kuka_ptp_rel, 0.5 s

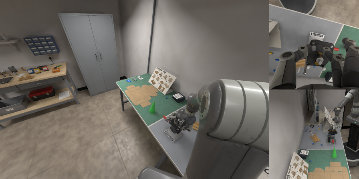R joints -34 12 -45 125 1 54 -91, 471 -44 261, 2 4 -100, 56 83 4, 12, tips 0 -20 175, 30 94 177, 0 15 177, -30 94 177. Torso joints 841. Base. Camera 23 181 903, 75 22 -62, 28 -96 0

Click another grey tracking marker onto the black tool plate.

PTP_REL {A1 1.38, A2 1.80, A3 1.05, A4 0.88, A5 2.87, A6 -2.47, A7 -1.36}
GRIP(0.0)
